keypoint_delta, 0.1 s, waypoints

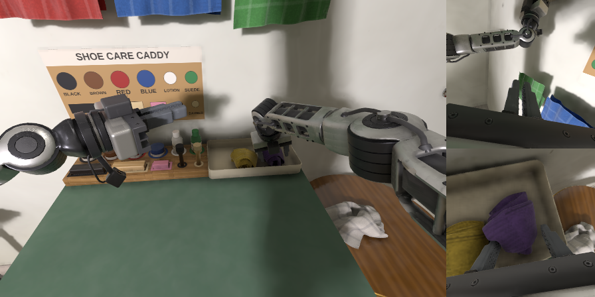R 169 442 570, 28 90 32, 96 -29 -1, 70. L -82 172 354, 81 0 58, -58 -6 81, 7. Base. Head -8 36. Camera 1266, 0 59 81, 100 0 0

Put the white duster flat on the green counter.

R499496493501501499501501501 L500500500498499503503499495 B500500500 E500500
